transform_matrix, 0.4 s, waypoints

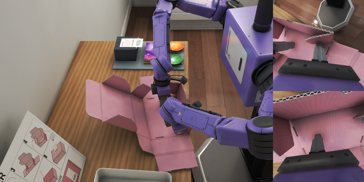R 419 14 15, 0 9 -100, -3 100 9, 0. L 374 147 32, -22 -43 -88, -14 90 -41, 0. Base. Camera 555 937 980, -2 -73 -68, -99 9 -7
right matrix: -0.999 -0.034 -0.002 0.419 -0.034 0.996 0.088 0.014 -0.001 0.088 -0.996 0.015; gripper: 0.000
left matrix: -0.967 -0.137 -0.216 0.374 -0.033 0.903 -0.428 0.147 0.254 -0.407 -0.878 0.032; gripper: 0.000
base: 0.000 0.000 0.000

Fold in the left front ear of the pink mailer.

right matrix: -0.999 -0.035 -0.005 0.419 -0.036 0.995 0.089 0.014 0.001 0.089 -0.996 0.010
left matrix: -0.962 -0.146 -0.232 0.361 -0.032 0.901 -0.433 0.129 0.272 -0.409 -0.871 0.027
